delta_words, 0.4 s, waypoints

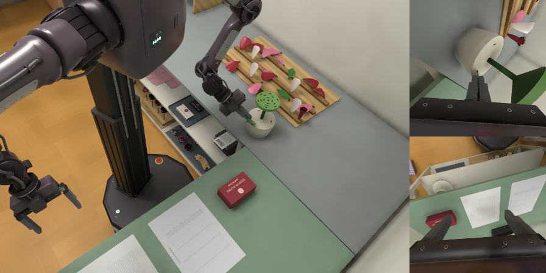R -348 847 315, 36 91 -21, 81 -19 55, 110. L 261 969 818, 78 56 -28, 62 -75 23, 1. Base. Camera 1822, 6 81 59, 100 -8 0

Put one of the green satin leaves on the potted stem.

R right 0 tipaway 0 L right 0 tipaway 0 open 17
